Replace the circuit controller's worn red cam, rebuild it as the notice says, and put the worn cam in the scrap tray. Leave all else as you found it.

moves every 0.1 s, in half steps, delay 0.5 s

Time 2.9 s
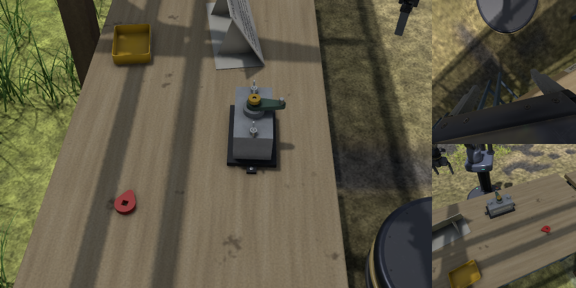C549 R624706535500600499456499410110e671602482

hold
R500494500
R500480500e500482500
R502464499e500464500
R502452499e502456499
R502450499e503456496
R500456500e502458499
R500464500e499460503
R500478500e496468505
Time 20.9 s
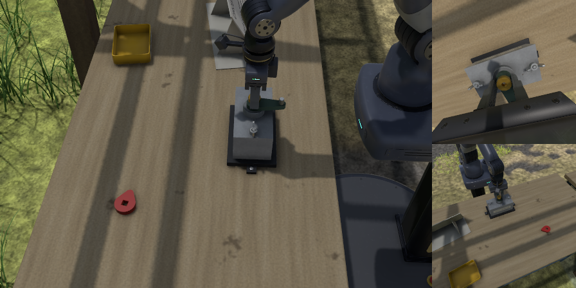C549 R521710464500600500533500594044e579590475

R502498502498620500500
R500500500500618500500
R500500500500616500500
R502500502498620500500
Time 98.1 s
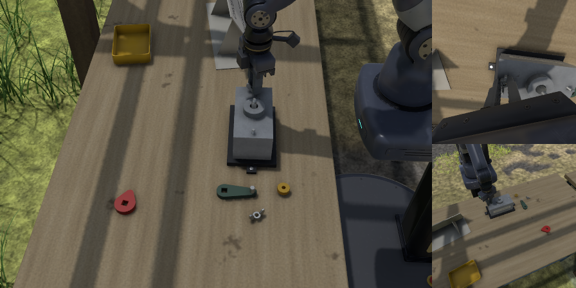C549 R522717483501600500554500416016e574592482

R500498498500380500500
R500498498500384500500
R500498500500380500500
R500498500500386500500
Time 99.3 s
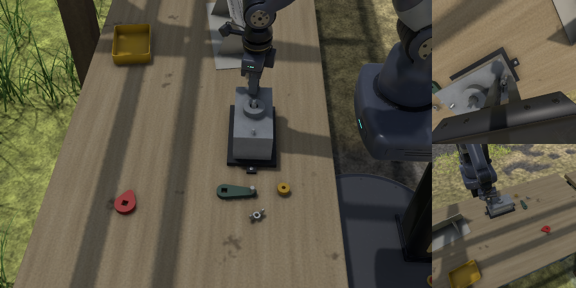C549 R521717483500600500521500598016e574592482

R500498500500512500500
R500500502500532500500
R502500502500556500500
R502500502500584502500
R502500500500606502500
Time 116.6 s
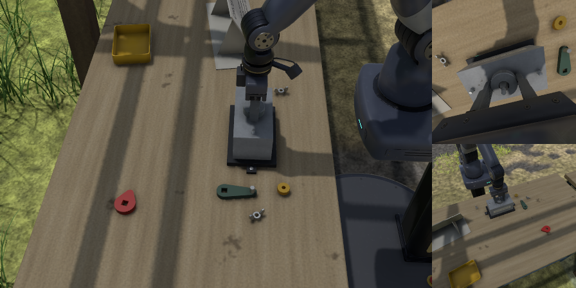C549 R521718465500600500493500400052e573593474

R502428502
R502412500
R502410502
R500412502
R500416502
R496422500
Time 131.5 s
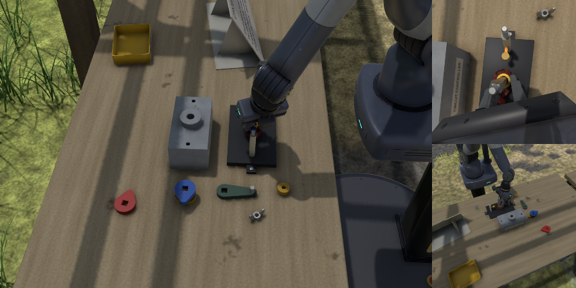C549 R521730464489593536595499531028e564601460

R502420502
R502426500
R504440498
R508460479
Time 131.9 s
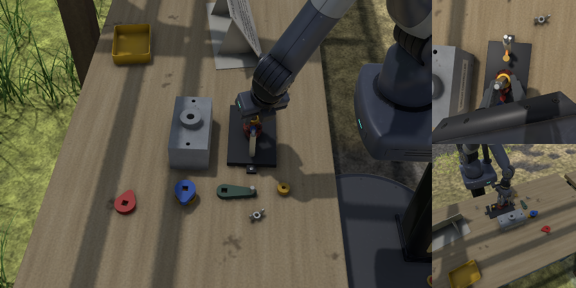C549 R521721464489593536595500531028e571596462

R515486450
R522514427
R529532412
R530540402
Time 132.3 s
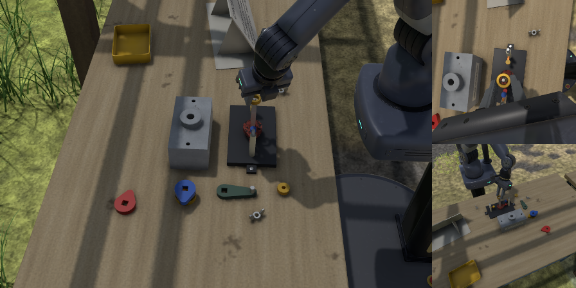C549 R521705464489593536595500531028e582590467

R530544400498500500500
R531548398
R532548400
R532548402
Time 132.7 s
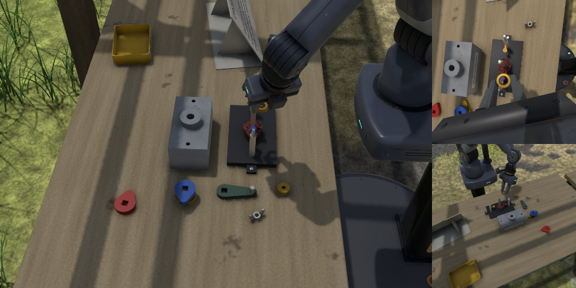C549 R526708446489592537595499531028e582592460

R531548408
R527552415
R522556427
R518560446
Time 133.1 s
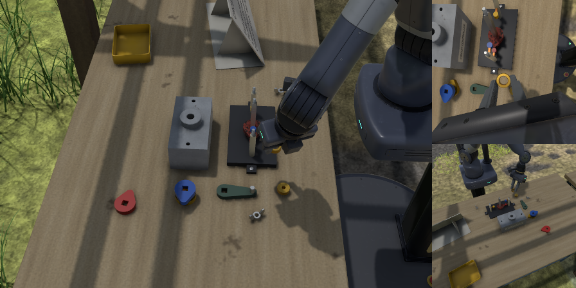C549 R533718424489592537595500531028e578599445

R511560469
R504550485
R502532498
R500514502
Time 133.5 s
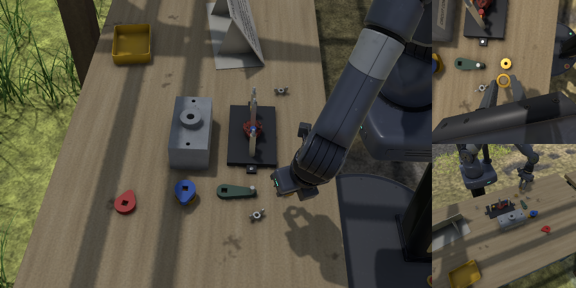C549 R539730406489592537595499531028e577609430

R500504502
hold
hold
R500500502498500500516
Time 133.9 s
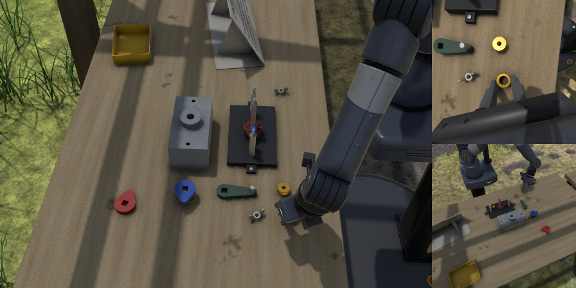C549 R540740403489593536595500531028e575617423

R500496502
R500482502
R501464506
R495450527
R487442550500500500518
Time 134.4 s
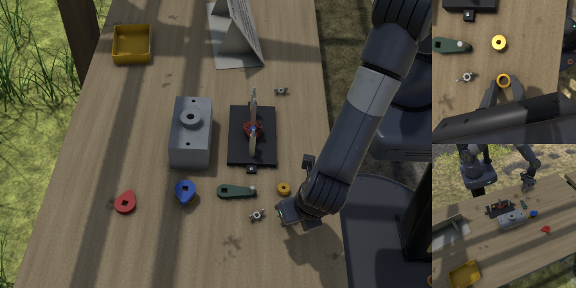C549 R540740403489592536595500531029e575617423

R478440573
R473442589
R472446599
R471448602
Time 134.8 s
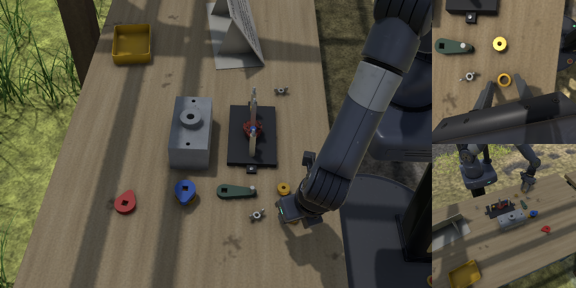C549 R539735404488593535595500531044e576612427

R471448606
R471448606
R471450604
R469452602
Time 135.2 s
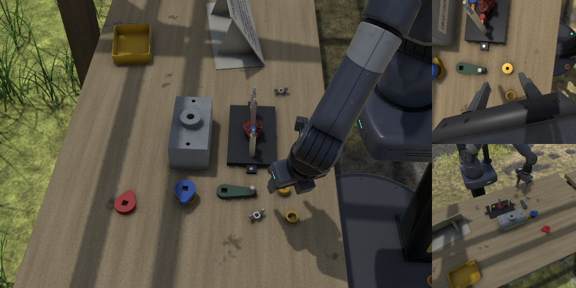C549 R534722420489593535595500531062e577601442

R472462595
R475476587502500502500
R484504558
R493530529502500500500
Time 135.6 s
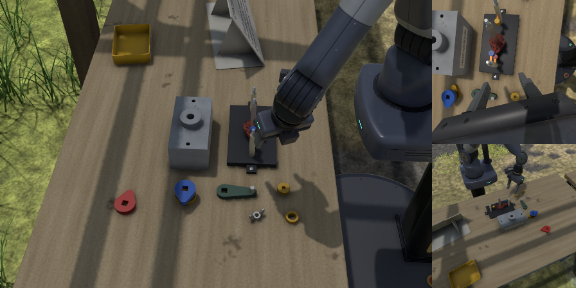C549 R528711443489593535595500531062e581593458

R497554510
R498564502
R500568500
R502570500
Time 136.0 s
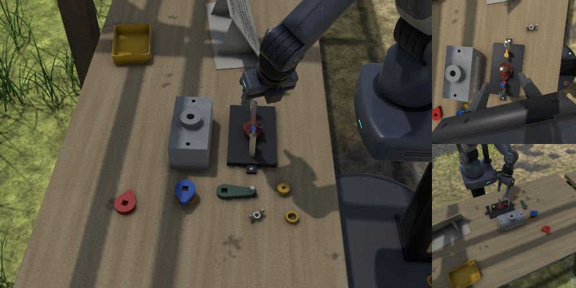C549 R522705462488593535595500531062e582590467

R502568500
R502562500
R502544502
R500522502
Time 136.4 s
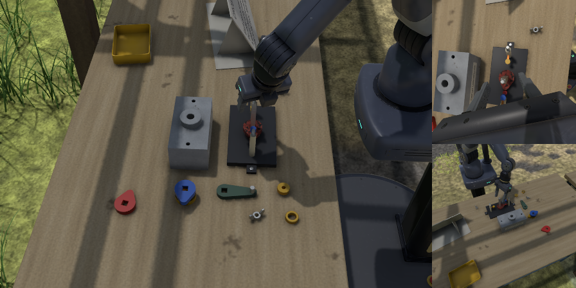C549 R521717464489593536595500531062e572595463

R500510502
hold
hold
hold
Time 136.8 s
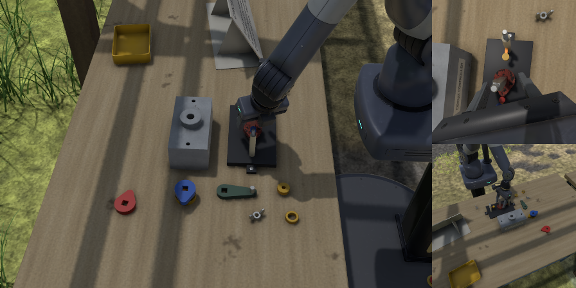C549 R521731464489593536595500531062e563602459

R502498502500500500460
R502498502500500500460
R502498500500500500460
R500498500500500500460
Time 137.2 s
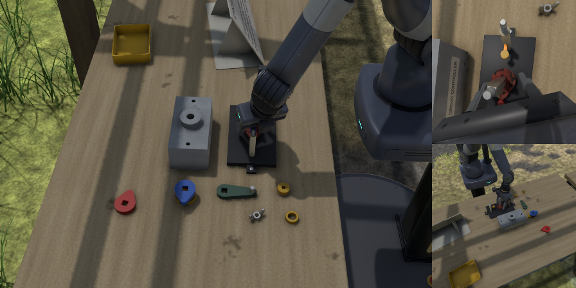C549 R521733464488593536595500531062e562603459

R500500502500500500490
R502500502500500500490
R502488502500500500490
R502472502
R500450502
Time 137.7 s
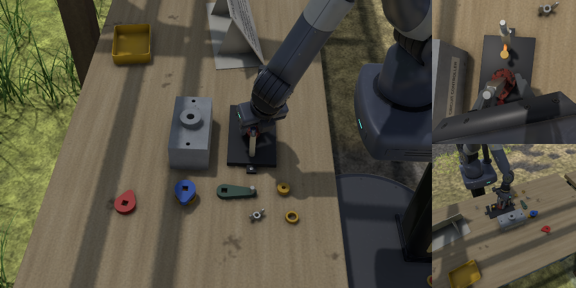C549 R521733464489593536595500531047e562603459

R500432502
R502420502
R502420502
R500420502
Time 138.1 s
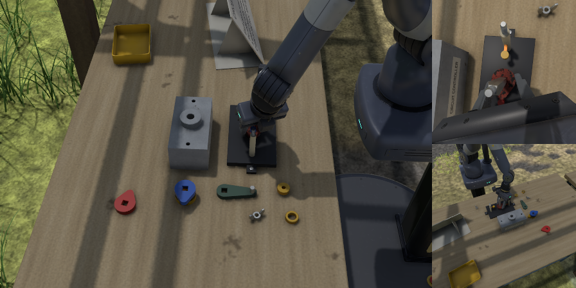C549 R521730464489593536595500531047e564601459

R500426504500502500500
R495442513500518500500
R483464528500542500500
R473486545500566500500
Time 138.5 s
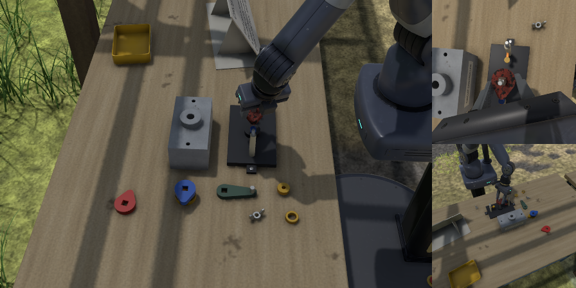C549 R521714464489593536595500531047e576593464

R464502556500586500500
R458510561500598502500
R456516563500604502500
R458518561500604500500
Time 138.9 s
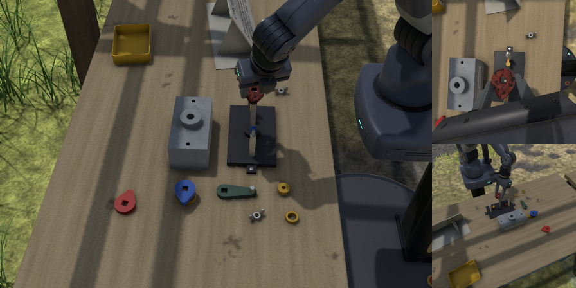C549 R519702467494593537599500516047e581590468

R456518559500606500500
R454518557500604502500
R452518559500606502500
R450518558500604502500
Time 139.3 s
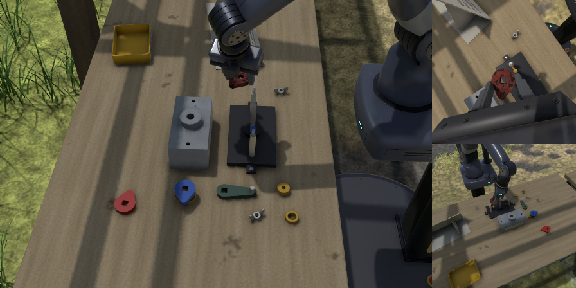C549 R510704479520593532585500447047e565598473

R448518556500606502500
R447518554498604502500
R446518556498606502500
R444516558500606502500
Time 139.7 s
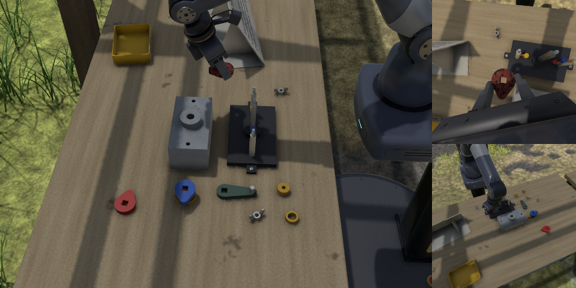C549 R500708492537593508520500402047e551610485

R440518559500608502500
R440518559500606502500
R436518561500608502500
R436516563500606502500
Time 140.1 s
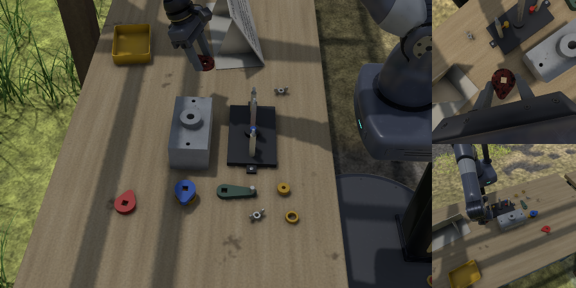C549 R485712506528593475435500424047e543621499

R438516565500606502500
R439516567500606502500
R439516567500606502500
R437516571502606502500
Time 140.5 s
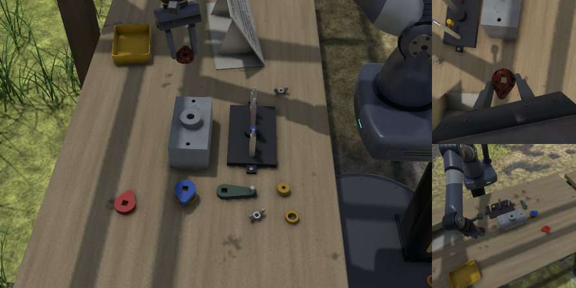C549 R473716517506593463401500485047e542628511

R437516573502608502500
R443516570502604502500
R445514570502604502500
R454512559502590502500
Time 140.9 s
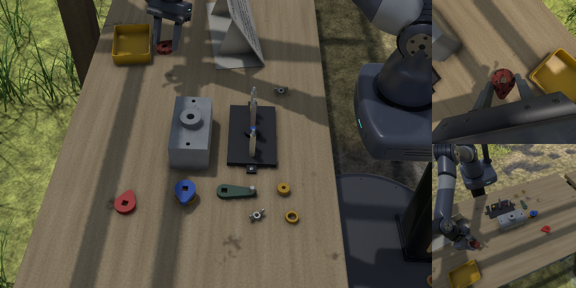C549 R459720532478593469421501561047e543632517

R468508542502564502500
R482502522502536502500
R493498509502514500500
hold
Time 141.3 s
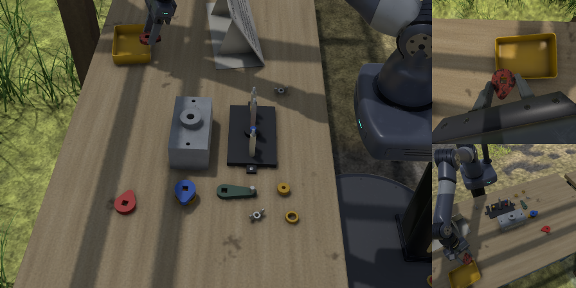C549 R446724548463593495488501599047e540639518

hold
hold
hold
hold
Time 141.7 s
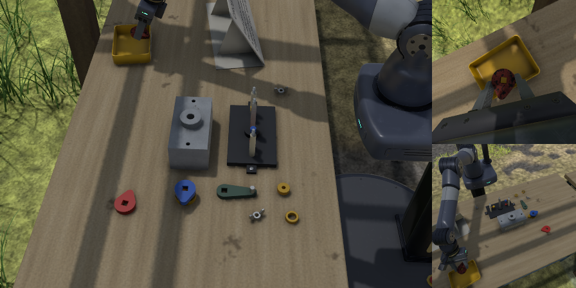C549 R441725555463593508520500598047e537645517

R504498498
hold
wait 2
R490504497
R477512494
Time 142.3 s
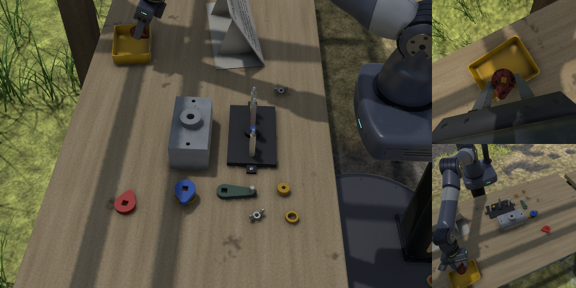C549 R442726554464593508520500598047e537645517

R477528494
R485538496
R494546499
R500548500
R502534500
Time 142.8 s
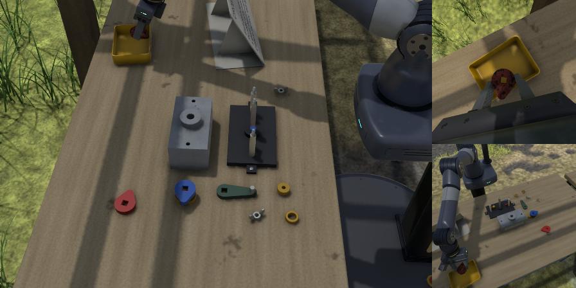C549 R439727554464593507520500598047e535649517

R502516500
R502506500
R502502500
hold
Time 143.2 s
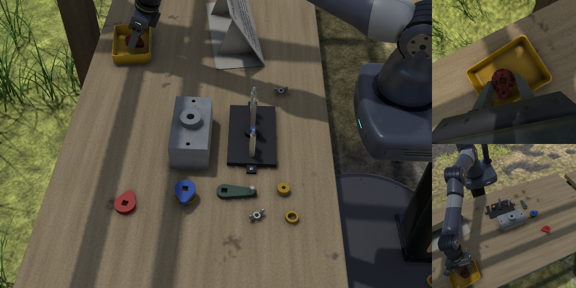C549 R437736553464593508520500598047e533658517

hold
R502502500500500500510
R502498500
R502480500
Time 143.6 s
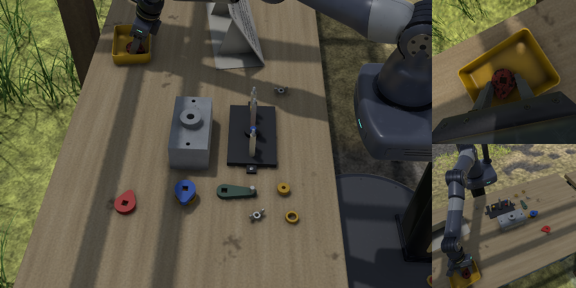C549 R437739553463593507520500598047e533660517

R502462498
R502448498
R503442492
R505450467500494500500
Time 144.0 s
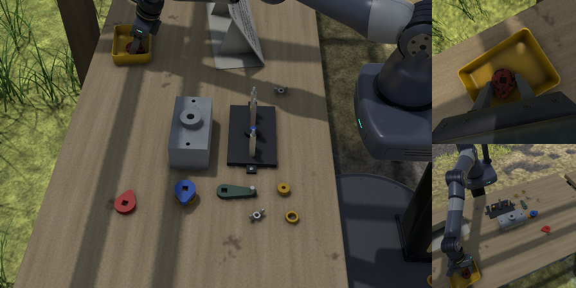C549 R437739553463593507520500598057e533660517

R507466437500486500505
R507482411500480500500
R507492395500476500500
R510498386500474500500
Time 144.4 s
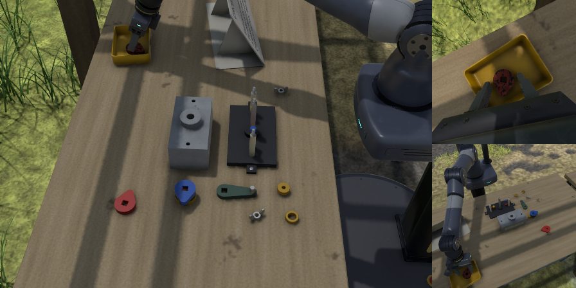C549 R437731553463593507520500598057e534653517

R512500382500474500500
R510502382500474500500
R510502382500472500500
R511502380500472500500
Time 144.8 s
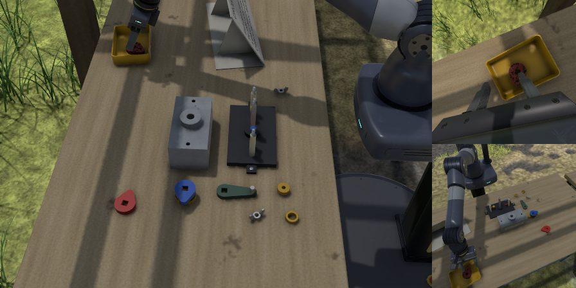C549 R438725535463593502506500600062e535640509

R510502384498474500500
R510504384498474498500
R510502382500474500500
R510500382500474500500
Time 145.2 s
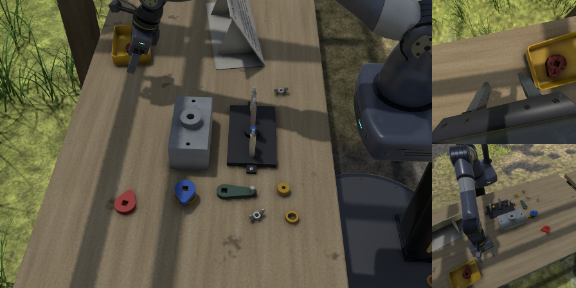C549 R440726512463593496489500599062e536632497

R511502380500474500500
R512504386500474500500
R512502386498474500500
R510502384498474500500
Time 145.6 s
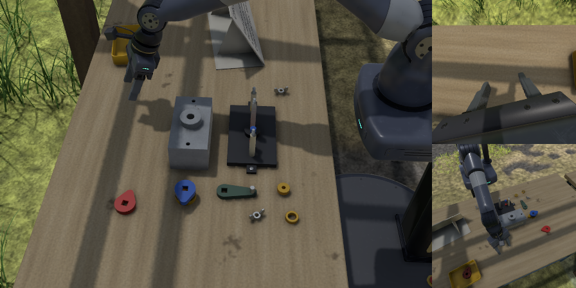C549 R442727483465593488467500594062e536630486

R510502384500474500500
R512502382500472500500
R512502386500474500500
R511502390498476500500
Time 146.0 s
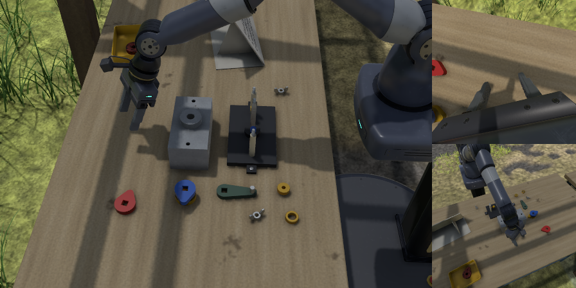C549 R444727457468593481448500586062e536630475

R511500396498476500500
R510500421500480500500
R507500453500488500500
R504498479
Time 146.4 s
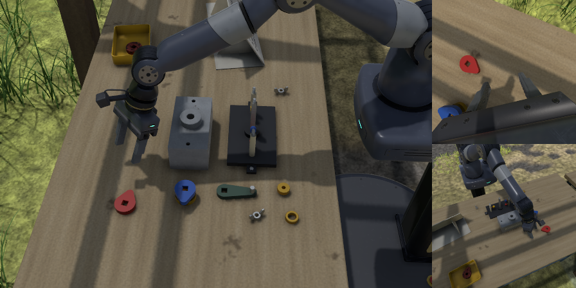C549 R446728434472593476434500575062e536634463

hold
hold
hold
hold
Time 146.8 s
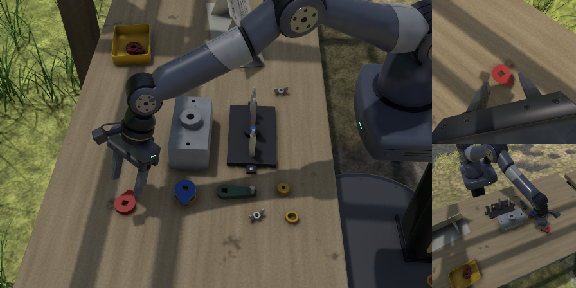C549 R448729414476593472423500564062e535640455

hold
R500496504
hold
R502498504
hold
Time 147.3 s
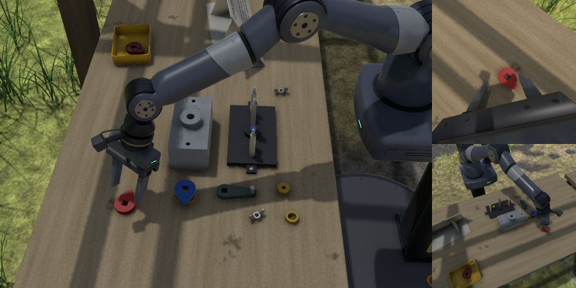C549 R448729413477593471422500563062e535640455

hold
R496512500500498500500
R492528499
R494542501498498500500
R498542500
R502532502
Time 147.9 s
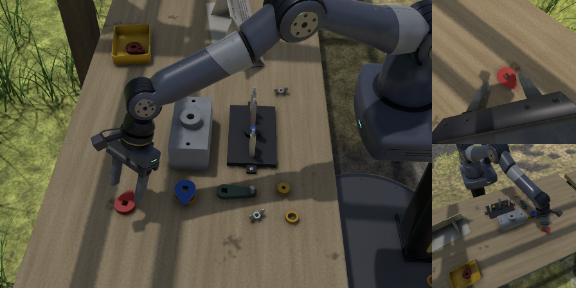C549 R448729413477593471422500563062e535640455

R502520500
R502508502
hold
hold
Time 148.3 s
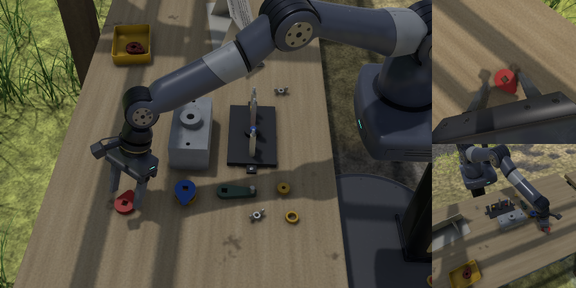C549 R446737413477593470421501562062e533647455

R502498502500500500460
R502498502500500500460
R502498502500500500460
R502496502500500500460
